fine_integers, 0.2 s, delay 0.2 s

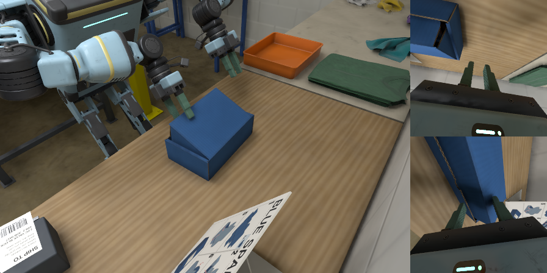R 562 -54 122, 59 -2 -81, 81 0 59, 60. L 569 194 162, 57 1 -82, -1 100 1, 23. Base. Camera 1026 -458 595, -50 54 -68, 75 66 -4
56218,-5425,12204,18607,18450,5907,6011,56873,19382,16180,-25,25347,146,2318,0,0,0

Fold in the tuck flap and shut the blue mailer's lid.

54561,-5424,10249,20476,20349,3164,7432,56862,19380,16161,-26,25351,142,2318,-1,4,-4
